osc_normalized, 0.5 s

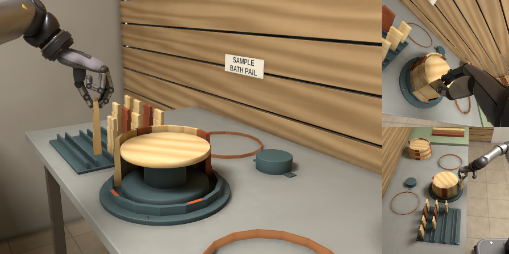R 396 -289 197, 6 -3 -100, 89 -46 7, 4, tips 13 31 104, 20 48 105, 5 48 105, -8 36 47. Base. Camera 50 -1004 380, 61 73 -29, 77 -64 0

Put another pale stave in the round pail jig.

[0.047, -0.065, -0.282, 0.007, -0.004, -0.029, 1.00, 0.000, 0.000, 0.000, 0.000, 0.000, 0.000, 0.000, 0.000, 0.000, 0.000, 0.000, 0.000, 0.000, 0.000, 0.000]
